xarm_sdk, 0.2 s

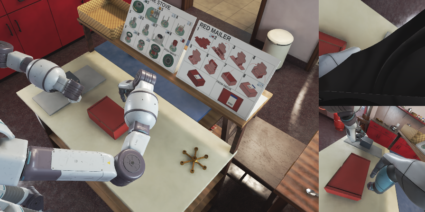R 696 -62 160, -10 2 -99, 12 99 0, 7, tips 21 38 153, 24 78 155, 9 54 93. L 562 243 164, 48 86 -18, 8 16 98, 0, tips 21 -49 153, 26 -64 155, 9 -56 78. Base. Camera 85 -883 1302, 47 45 -76, 69 -73 0
right.set_servo_cartesian([695.5, -62.2, 160.4, 179.8, -5.9, 173.4])
right.set_gripper_position(51)
right.move_thumb(21.2, 38.3, 153.1)
right.move_index(23.6, 77.8, 154.7)
right.move_middle(8.7, 53.9, 93.4)
left.set_servo_cartesian([562.2, 243.3, 164.4, 100.4, 0.3, 150.7])
left.set_gripper_position(0)
left.move_thumb(21.1, -48.9, 152.9)
left.move_index(25.6, -63.8, 154.9)
left.move_middle(8.9, -56.2, 78.3)
base.move(0.0, 0.0, 0.0)

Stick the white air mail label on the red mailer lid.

right.set_servo_cartesian([695.4, -62.3, 160.1, 179.7, -6.0, 173.4])
right.set_gripper_position(53)
right.move_thumb(21.3, 37.9, 153.2)
right.move_index(23.6, 78.1, 154.8)
left.set_servo_cartesian([562.7, 232.3, 164.9, 101.8, -0.3, 159.7])
left.move_thumb(22.6, -60.3, 149.3)
left.move_index(27.2, -52.5, 150.8)
left.move_middle(8.9, -56.2, 78.2)
base.move(0.0, -0.2, 0.0)
